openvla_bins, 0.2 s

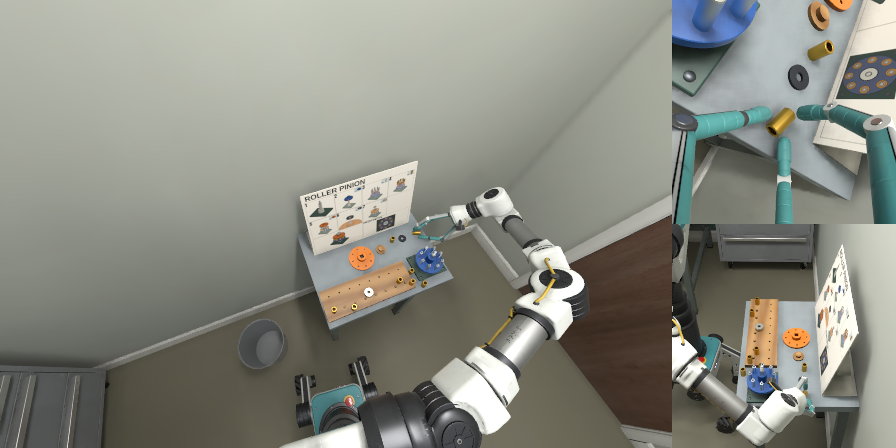R 339 30 1034, -69 37 62, -35 -92 15, 31, tips 0 -22 199, 19 11 200, -19 11 200. Base. Camera 1724, -1 -52 -86

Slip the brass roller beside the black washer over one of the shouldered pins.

128 129 131 128 128 128 45 128 128 128 128 128 128 128 128 128 128 128 128
